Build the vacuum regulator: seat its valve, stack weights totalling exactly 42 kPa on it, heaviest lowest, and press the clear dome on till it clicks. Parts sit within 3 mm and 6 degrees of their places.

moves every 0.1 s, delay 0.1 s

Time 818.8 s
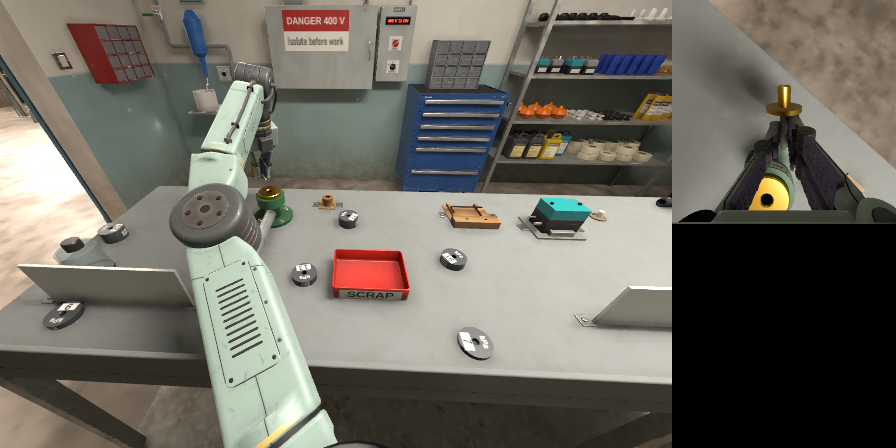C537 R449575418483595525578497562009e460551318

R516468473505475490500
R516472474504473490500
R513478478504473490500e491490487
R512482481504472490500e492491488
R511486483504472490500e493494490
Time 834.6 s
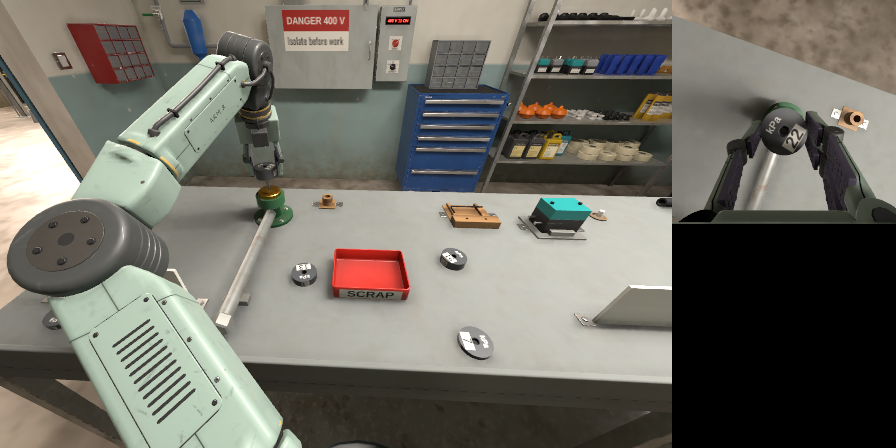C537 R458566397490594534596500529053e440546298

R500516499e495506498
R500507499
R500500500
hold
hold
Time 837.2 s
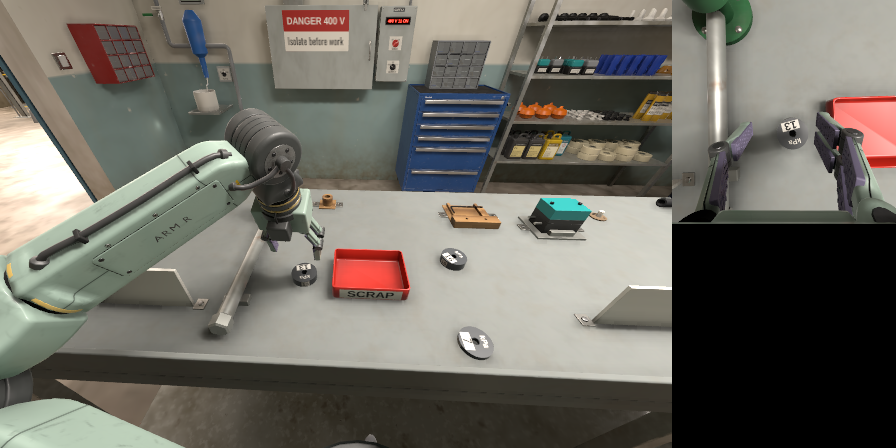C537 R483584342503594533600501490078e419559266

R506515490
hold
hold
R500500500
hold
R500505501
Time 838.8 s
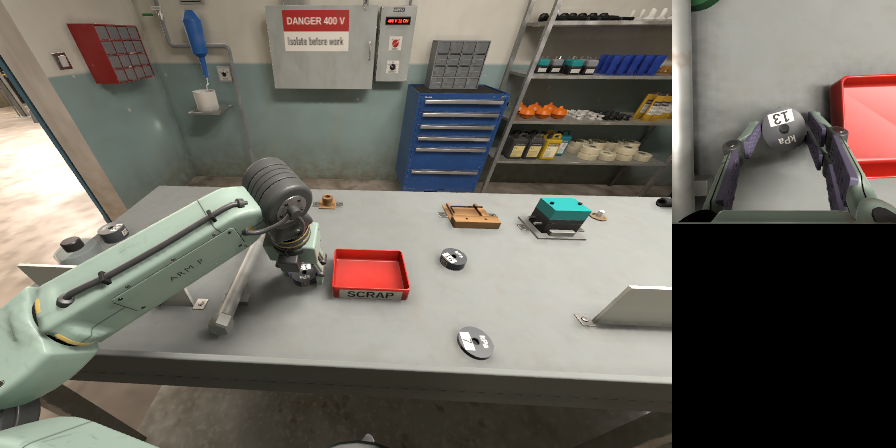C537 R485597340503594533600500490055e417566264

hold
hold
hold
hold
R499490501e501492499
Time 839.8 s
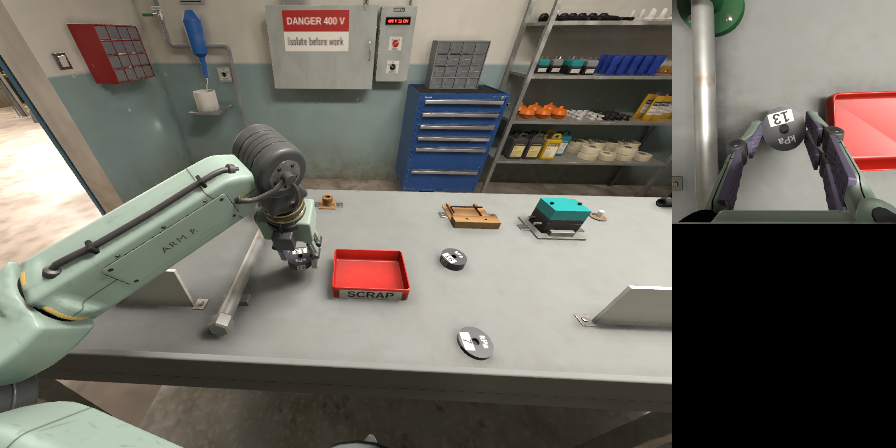C537 R483586344503595532600500491053e419560267

R482471536501491500500e512480519
R481473538501490501500e513481520
R481475540501490501500e515482522
R481476541501491500500e516483523
R481477540501491500500e517485523
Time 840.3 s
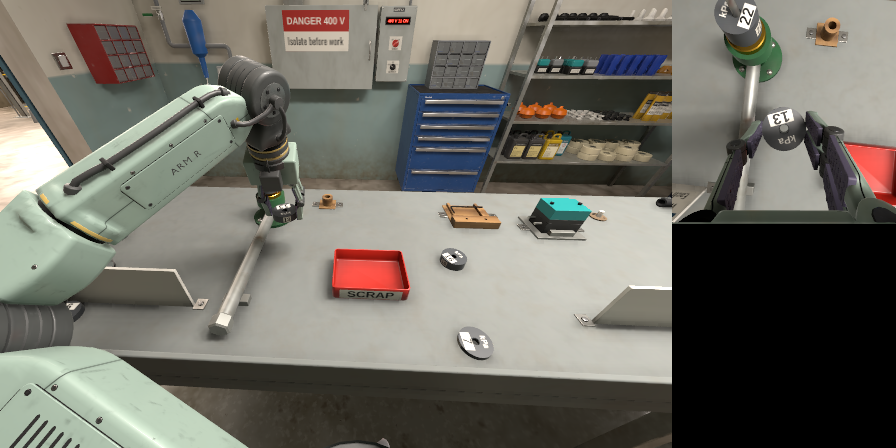C537 R473571364498595531600500507053e426549278

R481478539501491501500e519485524
R481478540501489501500e522485525
R481481538501488501500e523486525
R483485534501491501500e522491524
R486490529e518495520
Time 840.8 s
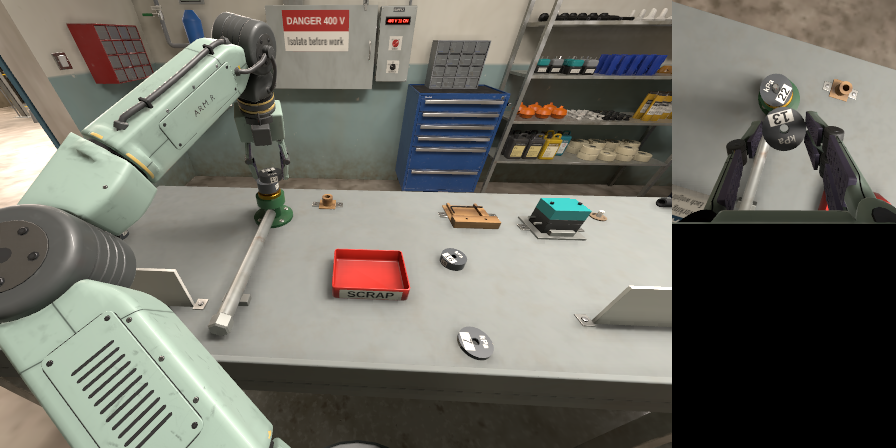C537 R463559385493595530597500525053e438541292

R489498523501498501500e512500514
R491505517e507503510
R495506509
hold
hold
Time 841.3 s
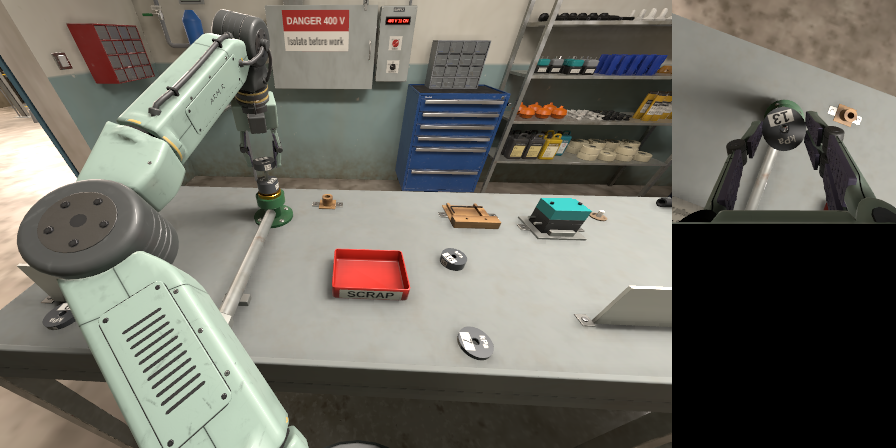C537 R458559396491595530596500529053e444541299

hold
R500502500
R500506500
R500508500
R500508500
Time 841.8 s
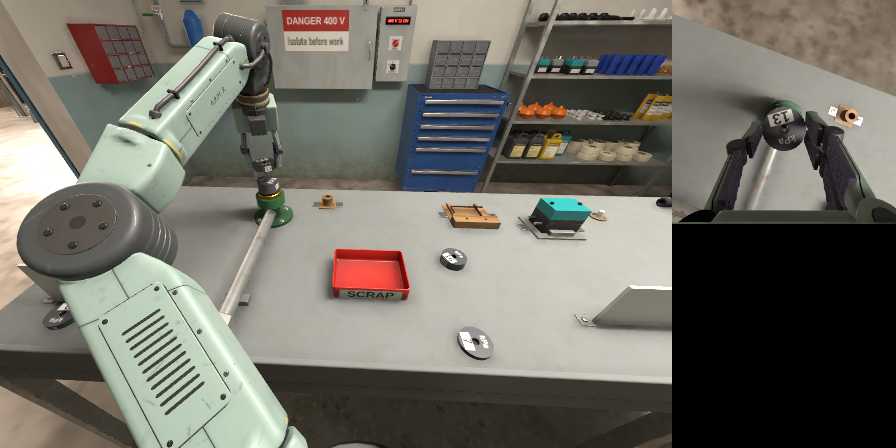C537 R458560397490595531596500529053e443541299

R500513500
R501518500
R500515500
R500507500
hold
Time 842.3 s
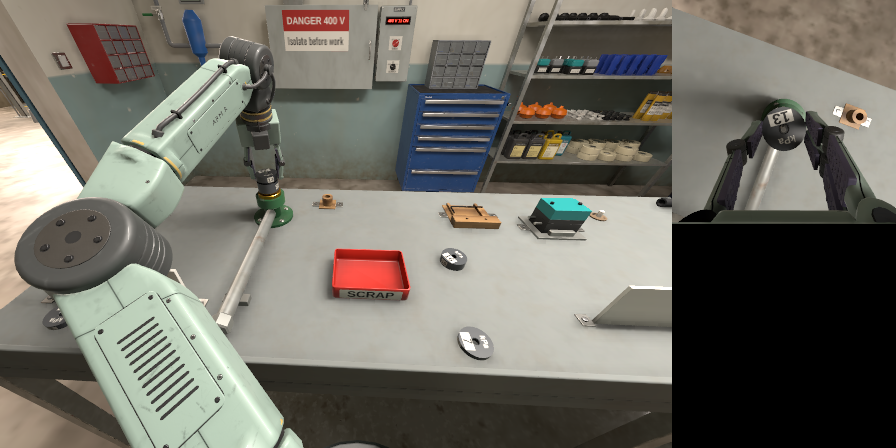C537 R458567397490595531596500529053e441546299

hold
R500500499501500500510
hold
R500500500500500500500
hold
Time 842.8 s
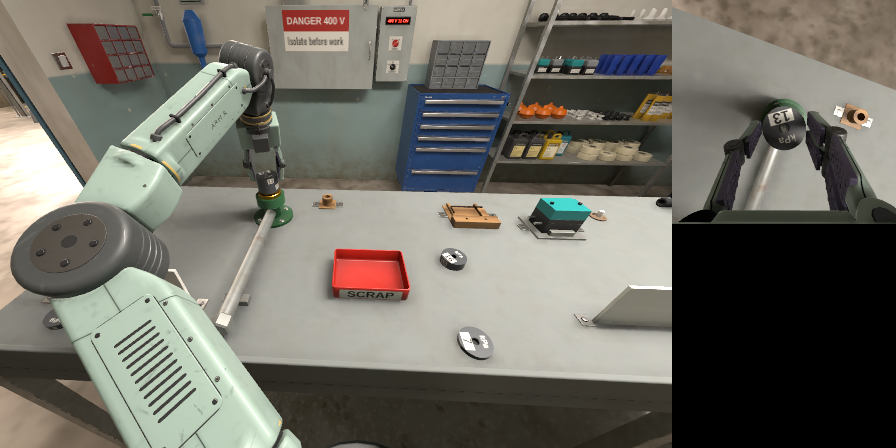C537 R458568397490594531596500529060e440546298

R501499499500500500515e501496499
R504492494e501492496
R509485488e500490494
R519489480e496493490
R529498473499501500500e493496487
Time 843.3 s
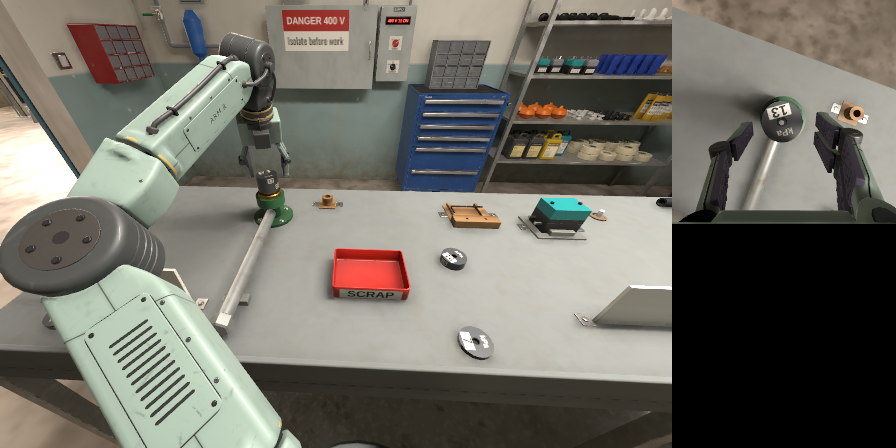C537 R460565394490594531596500529078e440544297

R536505467497506500500e491499487
R539507465496512500500e492501490
R539508465495513500500e494503493
R540509464495512500500e496502495
R539509465496510500500e497501496
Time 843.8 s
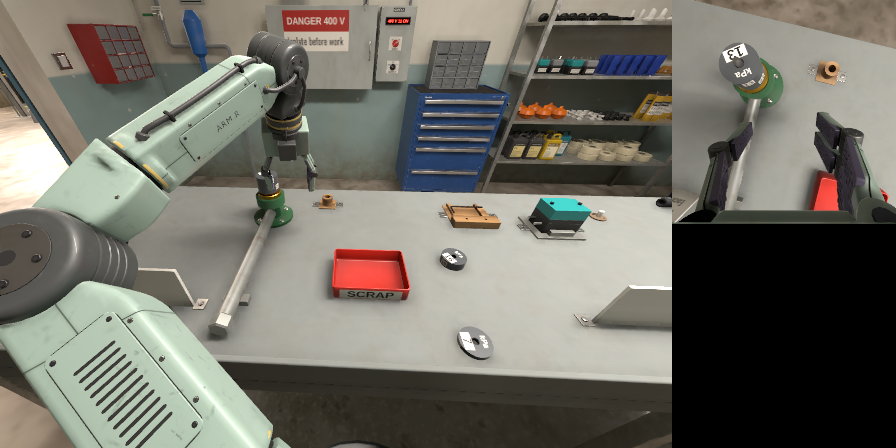C537 R479566377494596529599502516078e436543290

R539510465497509499500e498501498
R539510465496508499500e499501500
R539510464496508500500e502500503
R540510465496509500500e504499505
R540510465496509499500e505498506
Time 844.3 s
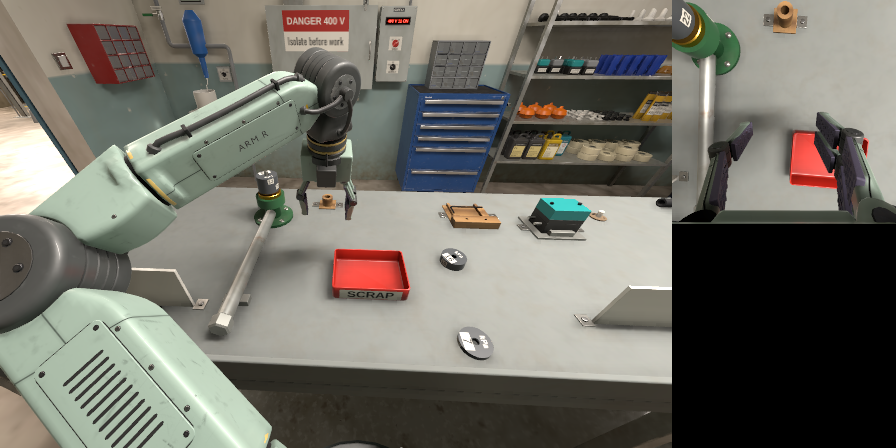C537 R499571358497597524600503499078e435543289

R539509465497508499500e507497508
R539509465497508500500e509497511
R540509465496509500500e512495513
R541510464496509499500e515494514
R539509465497508499500e516494515
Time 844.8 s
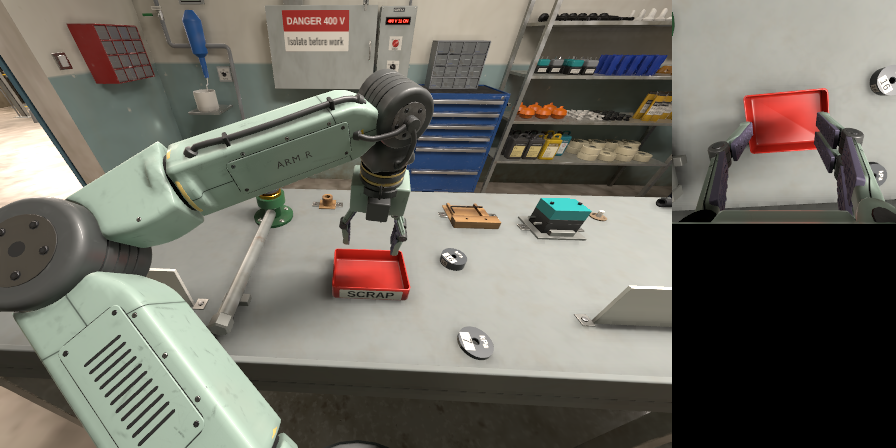C537 R521577338500598519599503483078e440541294

R539509465497509500500e520501525
R539510466496511500500e524509532
R540512465495512500500e527505530
R538512466495512500500e528499524
R536511468496511499500e531504527
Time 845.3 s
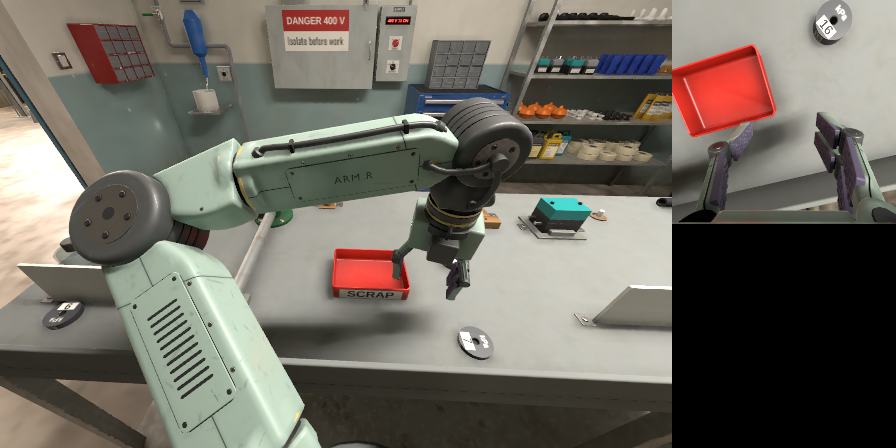C537 R541582319503599513594502465078e452540306

R532513471497507499500e532510528
R528515476e530505521
R523517481e526507518
R515515487e520513516
R507510494e511513511
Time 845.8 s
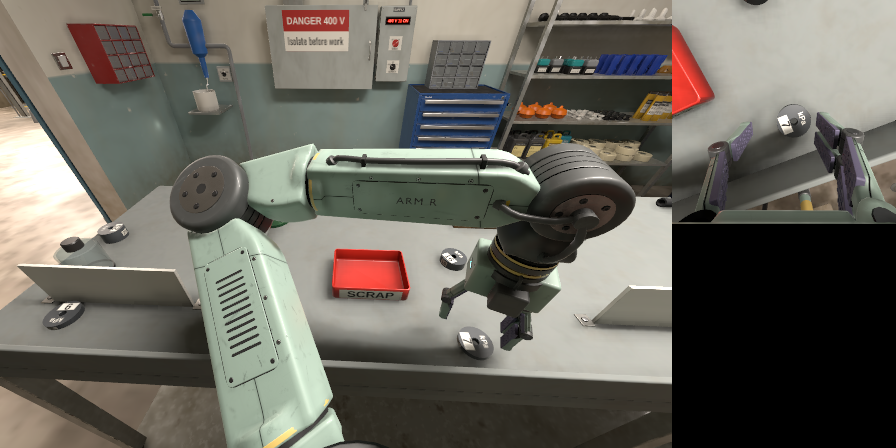C537 R558590304504600509590500455078e468543319

hold
R500500500
hold
R500501500
R500507501
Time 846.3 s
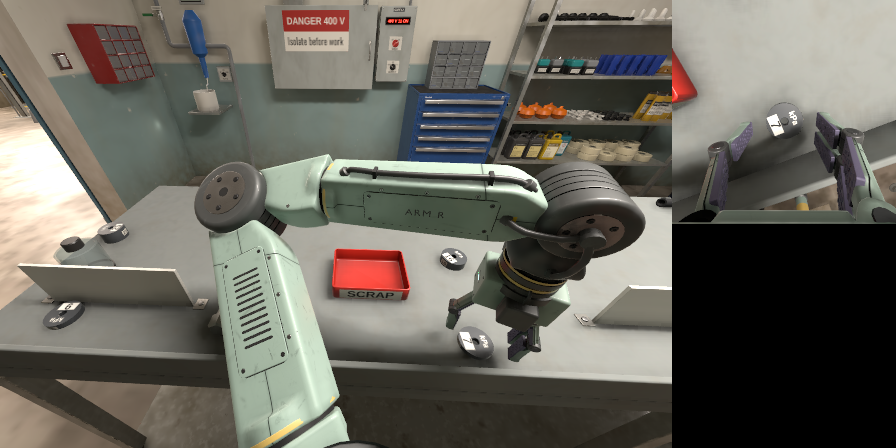C537 R560592303504600508590500456078e471546322

R501513501500500500487
R501514501
R501511500
R500506500
hold
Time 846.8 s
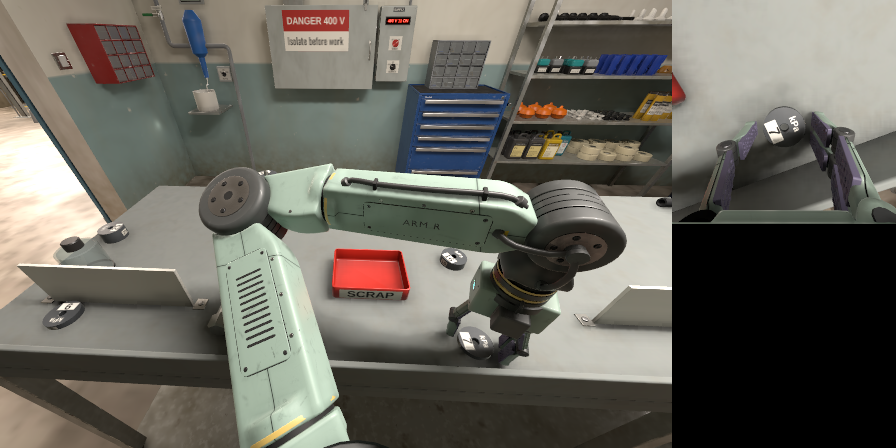C537 R560598303504600508590500456065e471548323

hold
R500500500500500500478
hold
hold
hold
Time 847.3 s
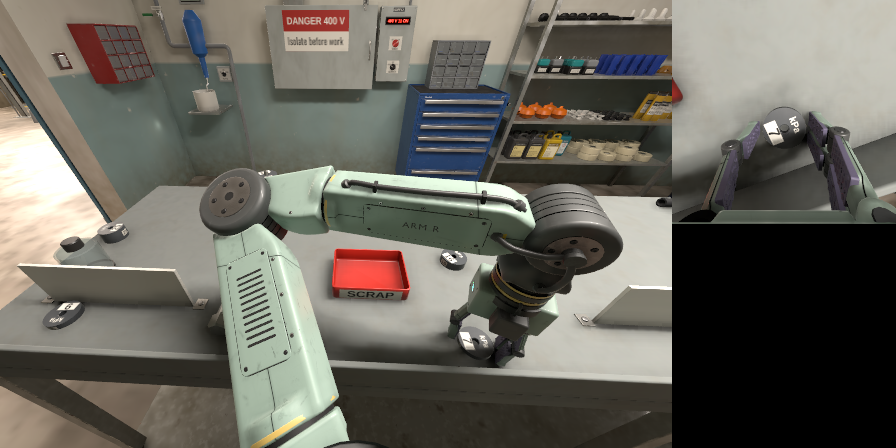C537 R560598303504600508590500455057e471549323

hold
hold
hold
hold
hold
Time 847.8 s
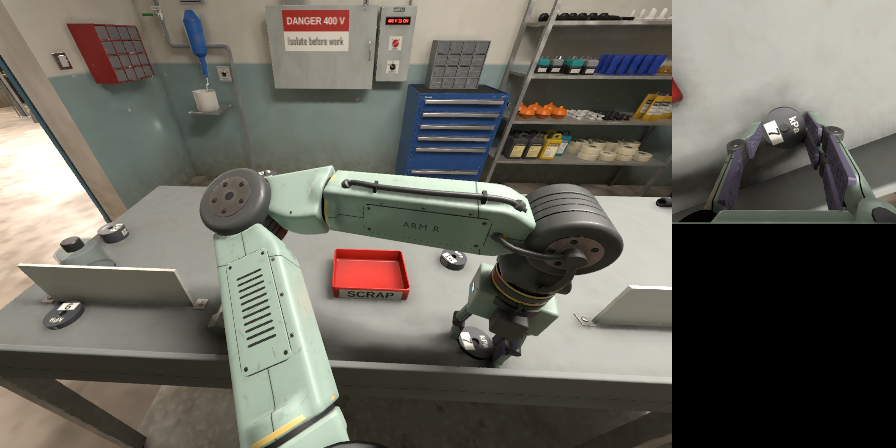C537 R560598303504600508590500455052e471549323

hold
R496490503e495496496
R491480508e490495493
R482477516e481501491
R474478524500499500500e473506488
R467480530500495500500e469506484
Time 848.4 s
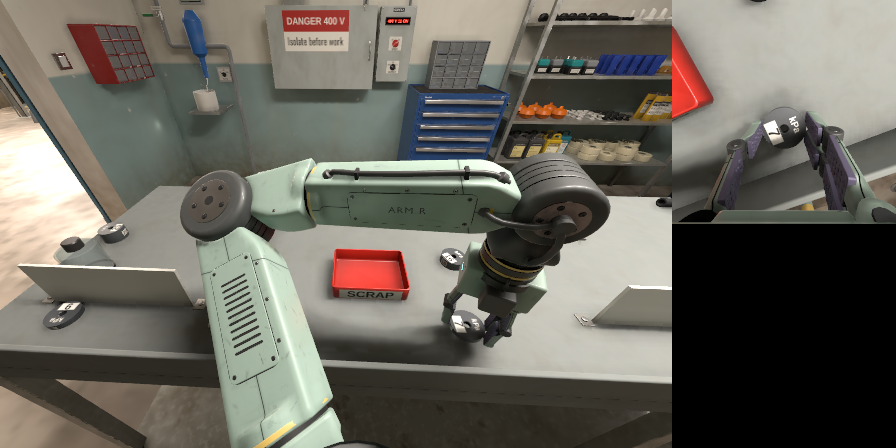C537 R554590308505600508590500456052e466548320

R463482533500490501500e469505482
R461483535500488501500e470503480
R461484536501488501500e470490472
R461485536501489501500e474488472
R460485536501490501500e479496478
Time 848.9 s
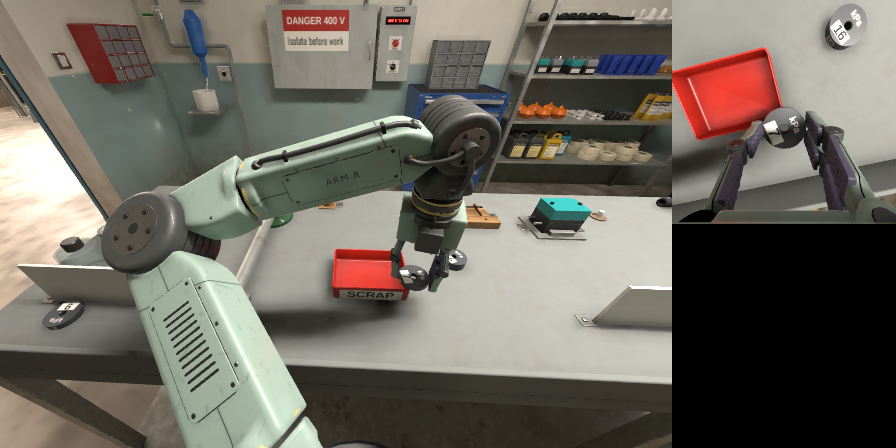C537 R534581327503600508596500473052e449549309

R460486537501491500500e483503484
R461486536500492500500e487494482
R460486536500492501500e489486479
R460485536501491501500e493489484
R461485536501491501500e496495492
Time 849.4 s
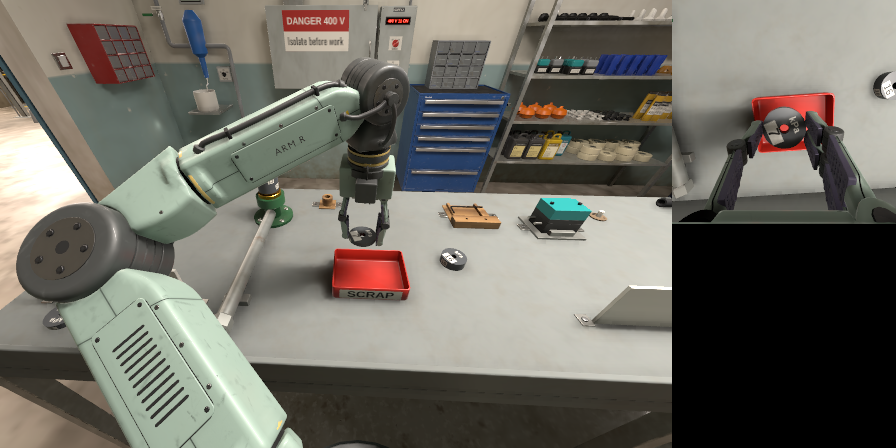C537 R513573346501600508599500489052e440546299

R461486536501492500500e499497497
R461486536501492500500e501496499
R461486536501491501500e504495502
R462486536501492501500e508494506
R462486536501492501500e510494507
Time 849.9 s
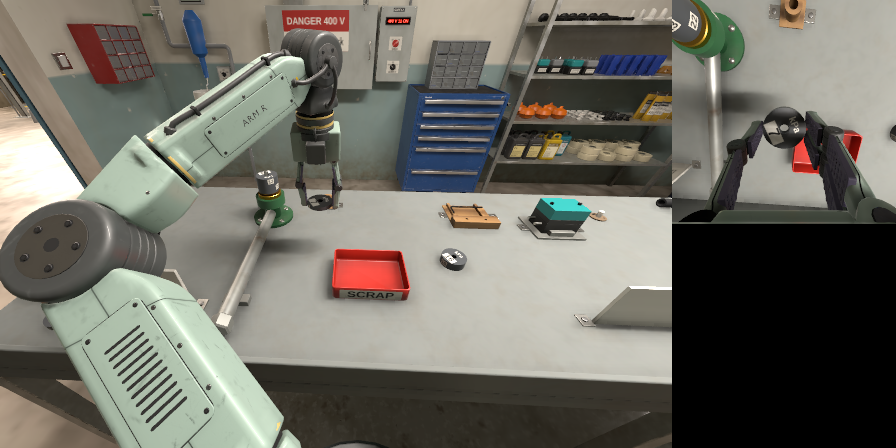C537 R491566366500600509600499505052e440544297

R461486537501490501500e513493510
R461486537501488501500e516491513
R464488535501487501500e518492514
R465490533501488501500e522493517
R468493531501493501500e523495518
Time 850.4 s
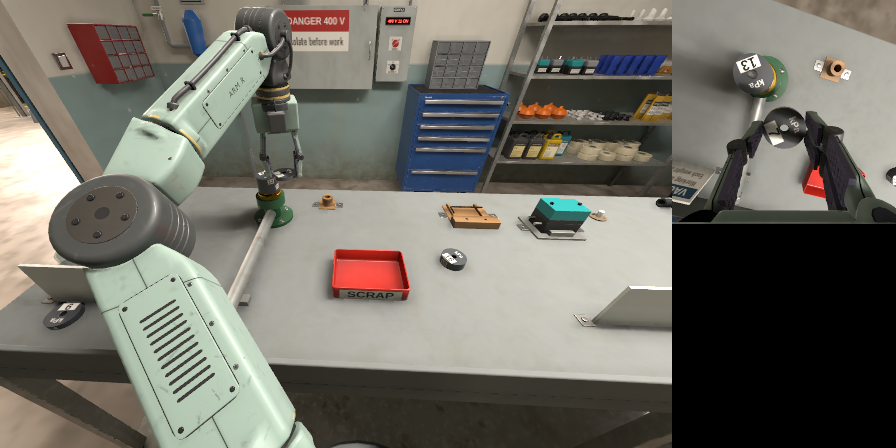C537 R470559385498600508597499525052e447541303

R472496528e524497518
R479503522
R485507516
R493506509
hold
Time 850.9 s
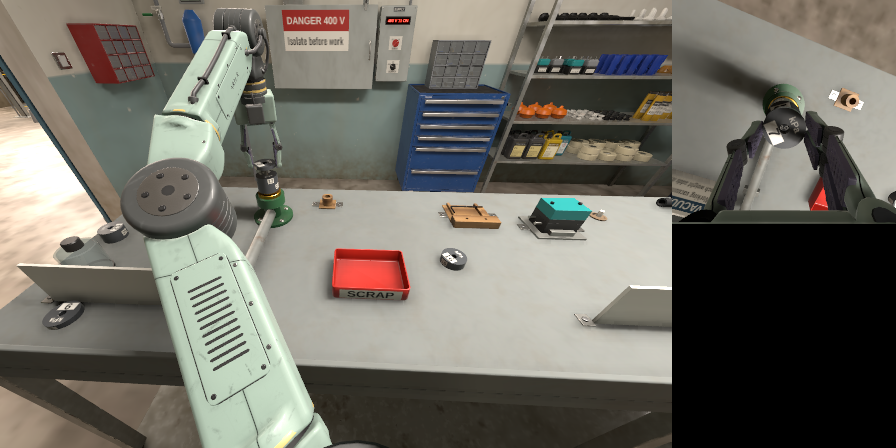C537 R458560397498600509596500529052e458540311

hold
R501499500
hold
R501503500
R501506500
R500508500
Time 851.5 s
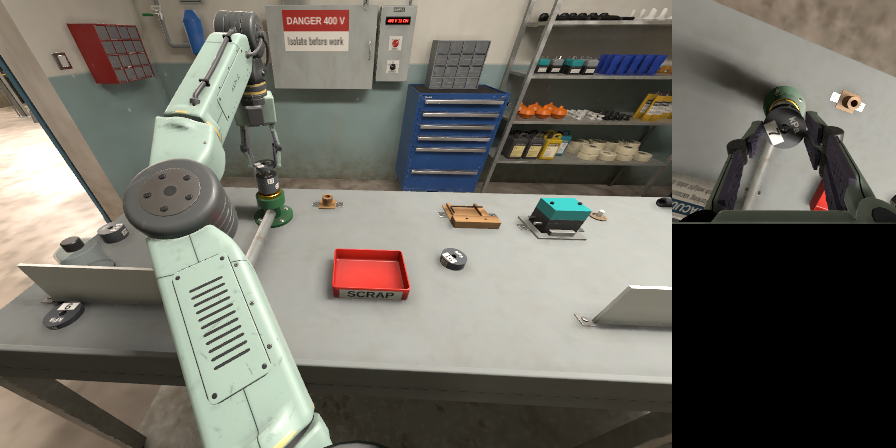C537 R458560397497600509596500529052e458541312

R500507500
R500506500
R500505500
R500504500
R500503500
